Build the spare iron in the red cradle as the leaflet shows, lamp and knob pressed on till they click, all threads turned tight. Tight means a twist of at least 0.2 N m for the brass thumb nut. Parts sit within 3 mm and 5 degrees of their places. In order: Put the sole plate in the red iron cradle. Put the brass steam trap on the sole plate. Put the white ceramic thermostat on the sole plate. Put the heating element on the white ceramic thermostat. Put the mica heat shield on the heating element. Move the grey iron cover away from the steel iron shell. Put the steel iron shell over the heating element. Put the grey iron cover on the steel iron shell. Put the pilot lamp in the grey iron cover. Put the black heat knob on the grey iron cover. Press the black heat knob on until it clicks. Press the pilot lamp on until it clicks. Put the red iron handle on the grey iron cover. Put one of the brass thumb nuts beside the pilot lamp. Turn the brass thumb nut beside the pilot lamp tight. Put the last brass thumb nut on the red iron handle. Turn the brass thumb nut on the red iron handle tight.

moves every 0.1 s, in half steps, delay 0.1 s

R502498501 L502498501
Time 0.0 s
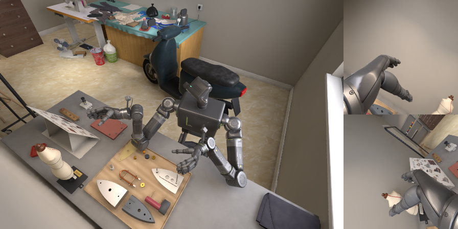C548 R403672394430494429429511569096t515488623i521606624m504606625r487607622l472604602e453751411 L510685346402500481483542589096t515512623i521394624m504394625r487393622l472396602e604750349

L505482505497500503500
L510460507494500508500
L516434514491500513500e486474487
L521418517488500516500e483464484
L524418518488500516500e484464486
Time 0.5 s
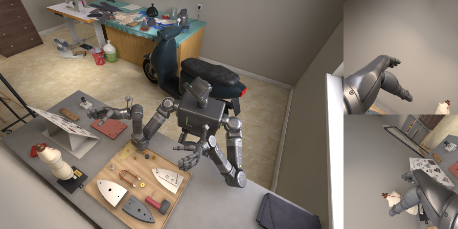C548 R403672394430494429429511569096t515488623i521606624m504606625r487607622l472604602e453751411 L512677347402493481480545587096t515512623i521394624m504394625r487393622l472396602e602748348

L521432515489500513500e485472490
L516456512492500509500e490482494
L508478506e495492497
R502496501 L505492503499500502500e500498500
hold
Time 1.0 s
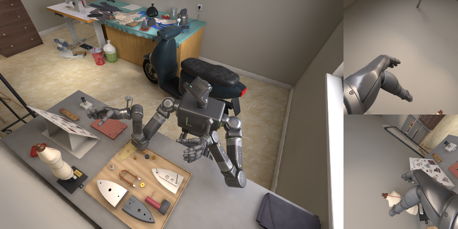C548 R403672394430494429429511569096t515488623i521606624m504606625r487607622l472604602e453751411 L515665350403485482477549584096t515512623i521394624m504394625r487393622l472396602e599741345

L502500501
R503494503e507500494 L503498503e493508504
R504482505e538488473 L504484505e458532529
R504464507498500501500e574466454 L504464507e425546559
R506446507e595442448 L504446507498500501500e409538582
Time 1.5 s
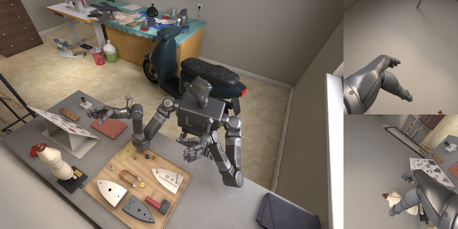C548 R403670394430494429428511569096t515488623i521606624m504606625r487607622l472604602e455750409 L516663350403484482477549584096t515512623i521394624m504394625r487393622l472396602e596743347

R506438507e597428454 L504438507e413516587
R505440503e590424464 L502440501e424498582
R501446498e582428473 L501446498e435488577
R499456496e574436481 L501458496e446486574
R499466496e573440486 L501468496502500501500e453488576
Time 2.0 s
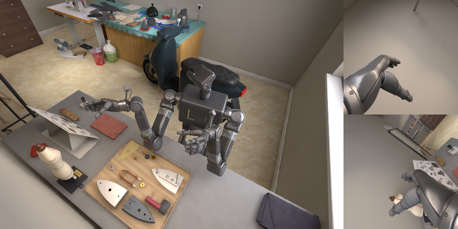C548 R404656395430494429428511569096t515488623i521606624m504606625r487607622l472604602e477733399 L516649351403484482477550583096t515512623i521394624m504394625r487393622l472396602e576746366

R501482496e570454490 L501482496e459496576
R501494498502500499500e550474492 L501494498e468502555
R502500499 Le482504526
hold
hold
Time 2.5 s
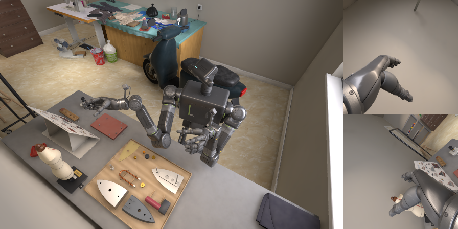C548 R403654394430495428428511569096t515488623i521606624m504606625r487607622l472604602e490723396 L515647350403484482477549584096t515512623i521394624m504394625r487393622l472396602e568745380

L503494503500500500500
B499500498
B494500489
B485501474
B475502456
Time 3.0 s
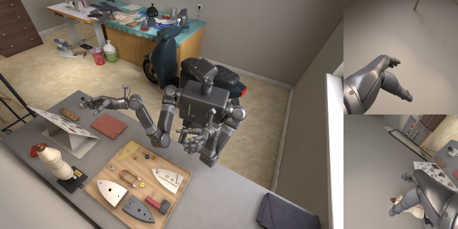C548 R402654398429495430430511570096t515488623i521606624m504606625r487607622l472604602e489723397 L514647351403484484478549585096t515512623i521394624m504394625r487393622l472396602e567745380

B467504442
B462504433
R504496501 B460505430
B462504434
B467504442
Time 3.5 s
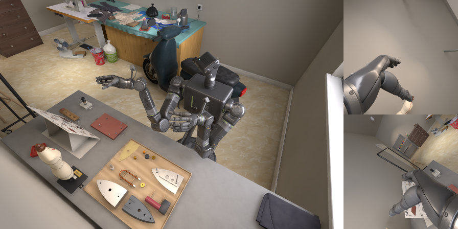C548 R403653451415494447447511584096t515488623i521606624m504606625r487607622l472604602e487723427 L502646381401484506497549587096t515512623i521394624m504394625r487393622l472396602e559745395

B475502455
B485502471
hold
hold
hold
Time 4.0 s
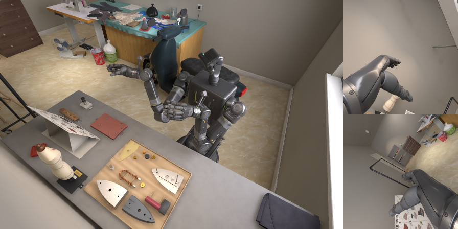C548 R408653476410494457457511589096t515488623i521606624m504606625r487607622l472604602e490723447 L498646396403484517507549587096t515512623i521394624m504394625r487393622l472396602e556745405

hold
L505496505
hold
hold
hold
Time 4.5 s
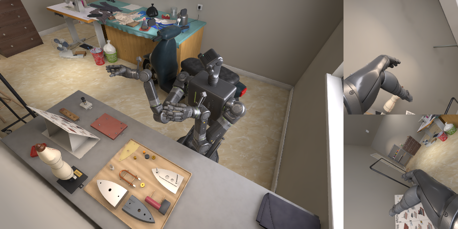C548 R408653475410494457457511589096t515488623i521606624m504606625r487607622l472604602e489723447 L498646395403484517507549587096t515512623i521394624m504394625r487393622l472396602e556745405

hold
Rm500497500
Ri498500500m500480498r500487501l500497502
Ri496500500m500452483r500460494l502476507
Ri495500500m502443459r502438468l506444494
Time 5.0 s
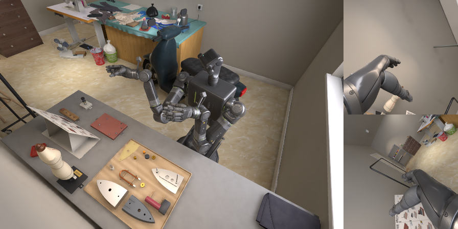C548 R408653475410494457457511589096t515488623i520606624m504594625r487600622l472603603e489723447 L498646395403484517507549587096t515512623i521394624m504394625r487393622l472396602e556745405

Ri496500500m502459453r503447451l507438465
Rm502483466r502474452l505460454
Rr501495472l502489463
Rm500500496l500500487
Rt500501500i500495501l500501494
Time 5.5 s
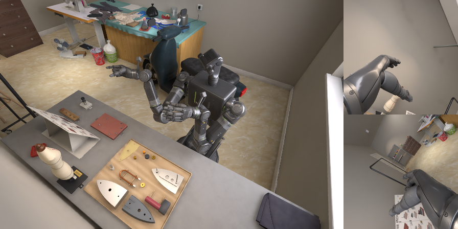C548 R408653475410494457457511589071t515488623i515605624m506543576r490540568l479539563e489723447 L498646395403484517507549587096t515512623i521394624m504394625r487393622l472396602e556745405

R512506490504496501500t500506501i500489501m500500499e496522514
R524520474513488501500t500512501i500484499e491550534
R538534458523482500500t500514500i500486494e485576556
R549544445529476500500t500513496i500487486e481586574
R555550437532472501500t500512489i501489484e477586588
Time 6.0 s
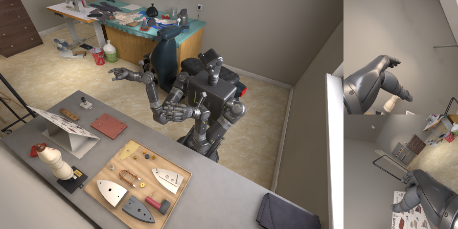C548 R413658469414499450450502586049t515501624i516586621m506544574r490540566l478539560e488731453 L498646395403484517507549587096t515512623i521394624m504394625r487393622l472396602e557745405

R554552435532470501500t500513483i499496492e475576596
R554552433534470501500t500508488i500497495e471562602
R554552433533470499500t500505492e466544601
R556554432533470499500t500503500i501496498m500500499r500500499e468532592
R554552433533470499500t500499500i500501500m501500500r500500499e485526565
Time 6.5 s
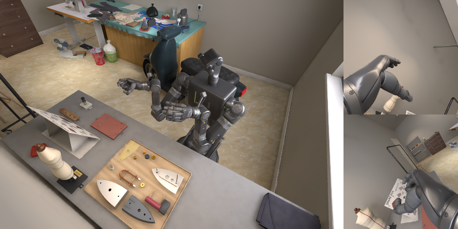C548 R426673452428515432431480569030t516516608i516577608m506543574r490540566l478539560e482748475 L498646395403484517507549587096t515512623i521394624m504394625r487393622l472396602e557745405

R553552431534470501500t500501499i500501500r501500500e504524536
R555550430534472501500t500500498i500501500r500500501e516522518
R555552430534472501500e516520514
R555550430532470501500m499500500e513514511
R553552431531470499500e512512507
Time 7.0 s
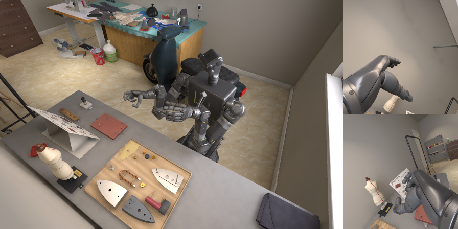C548 R439687435445535424417464543029t516516607i516578608m507543574r490540566l478539559e482754485 L498646395403484517507549587096t515512623i521394624m504394625r487393622l472396602e556745405

R553550431533472499500e509508504
R555552430534472501500e508504498
R554552428534472501500e505502496 L504498501
R554552428533470499500e493496498
R553548429531470499500e483486499
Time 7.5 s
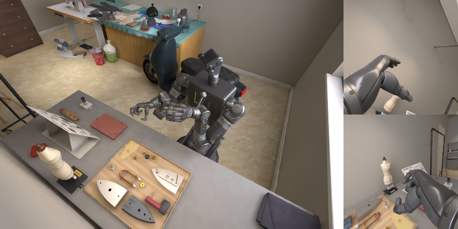C548 R453701418463556426411456511029t516516607i516578608m506543574r490540567l478539559e484756486 L498646395403484517507549587096t515512623i521394624m504394625r487393622l472396602e556745405

R551552431532472501500e482486495
R553552431532472501500e493488483
R553550429531472499500e493484477
R554550428531472499500e481472478
R554550428533472499500e482470474
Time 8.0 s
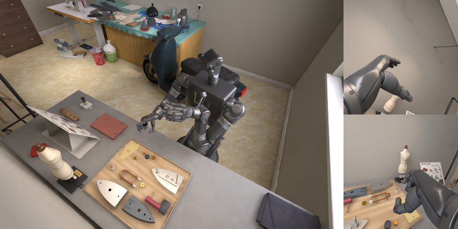C548 R466715401480575437412457478029t516516607i516578608m506543574r490540567l478539559e482753483 L498646395403484517507549587096t515512623i521394624m504394625r487393622l472396602e556745405

R553550429534472501500e479464471
R554552428531470499500e478460467
R554552428531472499500e476454465
R554552428531472499500e478446458
R554550426532472501500e490448451
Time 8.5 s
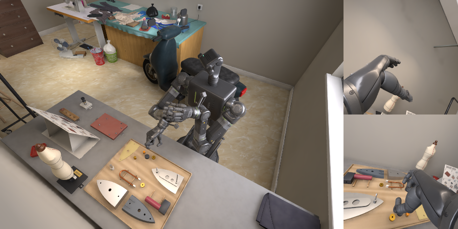C548 R480730384492590457422468447029t516516607i516578608m506543574r490540567l478539559e476744475 L498646395403484517507549587096t515512623i521394624m504394625r487393622l472396602e556745405

R554554426534470501500e509462445
R556554426533470499500e528472438
R556554426531472499500e538474435
R558556425531472499500e543472434
R554564428529474500500e537462440
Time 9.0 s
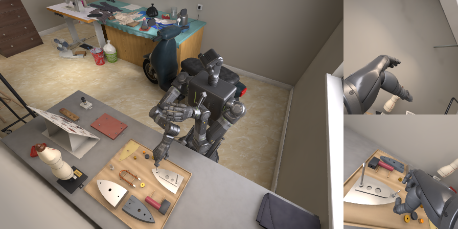C548 R493744367499599483438486423029t516516607i516578608m506543574r490540567l478539559e479734461 L498646395403484517507549587096t515512623i521394624m504394625r487393622l472396602e556745405

R548576436525476501500e526452447
R535576455519482501500e515456465
R520568474510490499500e507474481
R508542491e501492496
hold
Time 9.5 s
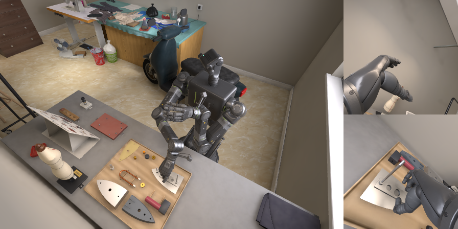C548 R502762355500600501450501413029t516516607i516578608m506543574r490540567l478539559e486725450 L498646395403484517507549587096t515512623i521394624m504394625r487393622l472396602e556745405

R501500502
hold
R501498502500498500500
hold
hold
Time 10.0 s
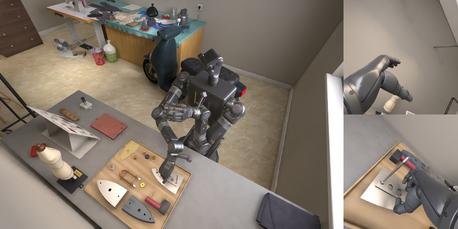C548 R502763355500600500451500413029t516516607i516578608m506543574r490540567l478539559e486725450 L498646395403484517507549587096t515512623i521394624m504394625r487393622l472396602e556745405

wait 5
R502496501
hold
hold
R501516502e496498501
R501532502e492496502
R499538502e492496502
R501528502e496496501
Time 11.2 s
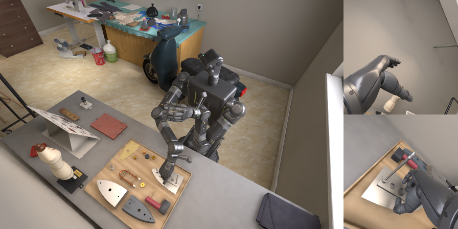C548 R502767355500600500451500413029t516516607i516578608m506543574r490540567l478539559e485724450 L498646395403484517507549587096t515512623i521394624m504394625r487393622l472396602e556745405

R501514502
hold
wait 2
R501500502
R501502502
R501502502
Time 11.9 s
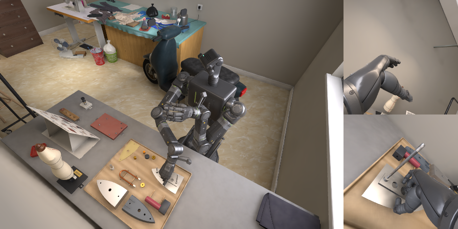C548 R502770355500600500451500413029t516516607i516578608m506543574r490540567l478539559e484724451 L498646395403484517507549587096t515512623i521394624m504394625r487393622l472396602e556745405

R501502502
hold
hold
Rt501505500i501495500
hold
hold
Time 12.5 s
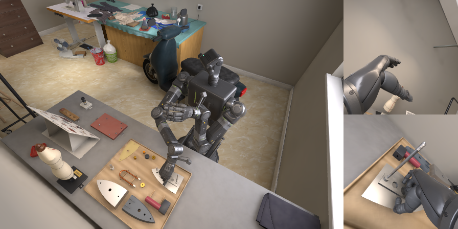C548 R502771355500600500451500413026t516518607i517575607m506543574r490540567l478539559e485724451 L498646395403484517507549587096t515512623i521394624m504394625r487393622l472396602e556745405

Rt500503500i500495501
R501502502t500502500
Rt500499500i499500500
Rt500503498i500496498m500500499r500500498l501500499
Rt501509497i502491496m500500497r500500497l501500497
R501500502t501514496i502487495
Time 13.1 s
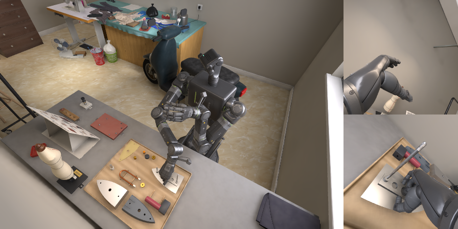C548 R502771355500600500451500413021t516521606i517571607m506543574r490540566l479539559e485724451 L498646395403484517507549587096t515512623i521394624m504394625r487393622l472396602e556745405

Rm500500497r500500497
R502500501t501515496i502486495m500500497r500500497l501500497
Rm500500497
R501502502i502485495m501500497r500500497
R501502502m501500497r500500497l500500498
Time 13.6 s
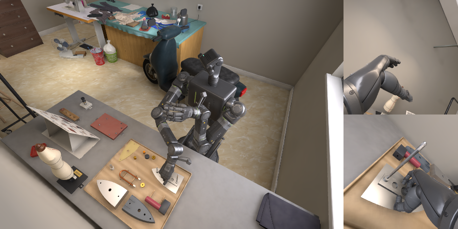C548 R502771355500600500451500413020t516522606i517571607m506544569r490540561l479539555e485724451 L498646395403484517507549587096t515512623i521394624m504394625r487393622l472396602e556745405

hold
Rm500500497r500501497l500501498
hold
R501502502
Rm500501498r500501499l500501499
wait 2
Rm500501499r499501499l500501499
hold
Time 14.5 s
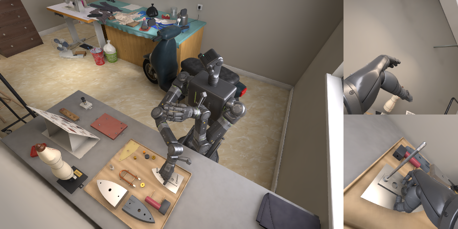C548 R502771355500600500451500413021t516522607i517570607m507545563r490542556l478542551e485724451 L498646395403484517507549587096t515512623i521394624m504394625r487393622l472396602e556745405

hold
R501482502e493482498
R495466505e481468499
R474452524e457468518
R450454550e439480542
R425462571498502501500e427492566
R415474580
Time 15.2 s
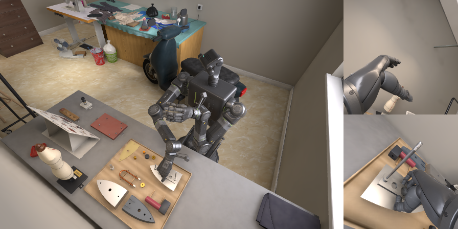C548 R497765360500600501451500413021t517522607i517570608m507545563r490542556l478542551e477720454 L498646394403484517507549587096t515512623i521394624m504394625r487393622l472396602e556745405

R410484584
R413490581
R412490579
R411490581
R411490581500502500500
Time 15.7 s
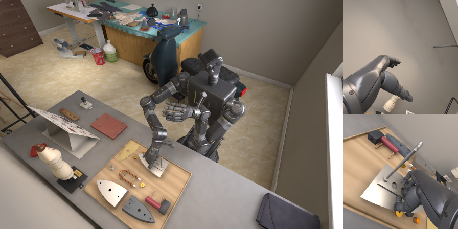C548 R475762379500600500450500413021t517522607i517570608m507545563r490542556l478542551e461720475 L498646395403484517507549587096t515512623i521394624m504394625r487393622l472396602e557745405

R413490583
R413490581
R413490581
R413490581e479480587
R413488581e482476584
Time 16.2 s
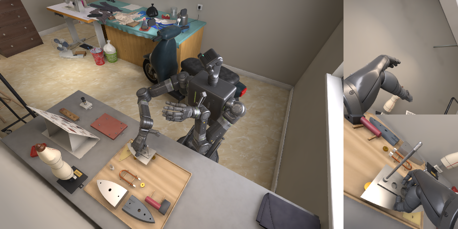C548 R453761399500600499449500414021t517522607i517570608m507545563r490542556l478542551e453719498 L498646395403484517507549587096t515512623i521394624m504394625r487393622l472396602e557745405

R413488581502502499500e489476580
R413490581e494478574
R413490581e498478573
R413492581e501480568
R412488579e503480562
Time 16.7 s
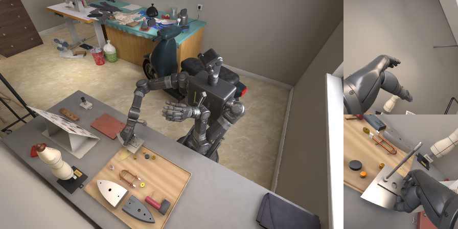C548 R431760419500600500449500414021t517522607i517570608m507545563r490542556l478542551e450714518 L497646395403484517507549587096t515512623i521394624m504394625r487393622l472396602e557745405

R413488581e505480555
R413488581501502502500e506482550
R413490581e505482540
R415490580
R413490581
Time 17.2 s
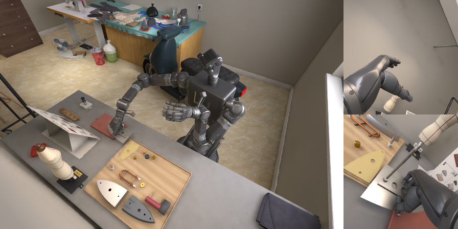C548 R409759438500600500448500415021t517522607i517570608m507545563r490542556l478542551e451709531 L497646395403484517507549587096t515512623i521394624m504394625r487393622l472396602e556745405

R416494578
R419500575
R438512559
R461520538
R485516519
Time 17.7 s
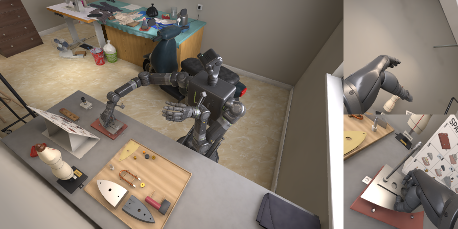C548 R388760457500600500448500415021t517522607i517570608m507545563r490542556l478542551e452708535 L497646395403484517507549587096t515512623i521394624m504394625r487393622l472396602e556745405

R497500505
hold
hold
hold
hold
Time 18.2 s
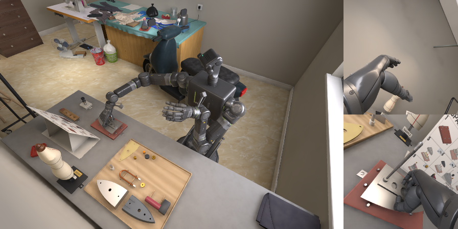C548 R385763459500600500448500415021t517522607i517570608m507545563r490542556l478542551e452709534 L498646395403484517507549587096t515512623i521394624m504394625r487393622l472396602e557745404

hold
R504492499
R506490498
hold
hold
hold
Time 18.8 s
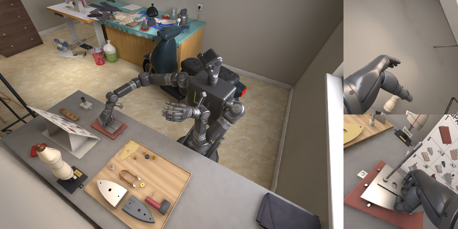C548 R386763459500600501448500415021t517522607i517570608m507545563r490542556l478542551e452709535 L497646395403484517507549587096t515512623i521394624m504394625r487393622l472396602e557745405

hold
hold
hold
R502496499498500499500
R502500499495500497500
R502502499
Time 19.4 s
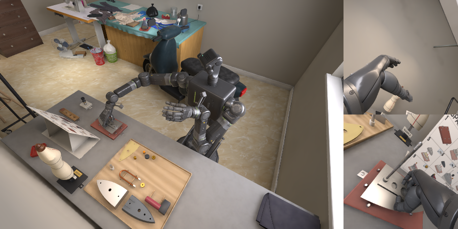C548 R386763459500600500448500415021t517522607i517570608m507545563r490542556l478542551e452709535 L497646395403484517507549587096t515512623i521394624m504394625r487393622l472396602e557745405

R502504499
R504504499500500500500
R504504499
R502502499
R502504501
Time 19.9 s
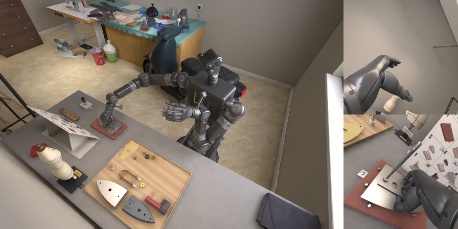C548 R386766458501600499448500415021t517522607i517570608m507545563r490542556l478542551e452711534 L497646395403484517507549587096t515512623i521394624m504394625r487393622l472396602e557745405

R504502501
R504500501
hold
R502494499
hold
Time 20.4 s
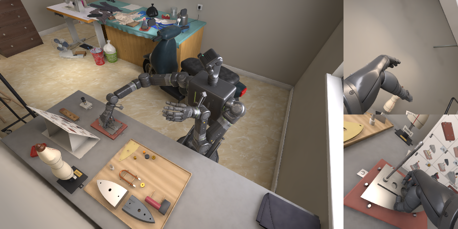C548 R385767458501600498448499415021t517522607i517570608m507545563r490542556l478542551e452711534 L498646395403484517507549587096t515512623i521394624m504394625r487393622l472396602e557745405

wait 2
R504494501
Ri503485493r500501499
Ri503486493
R504498501t500507498i501493497
Rt499500500i499500500r500499500
Rt500499500i500501500
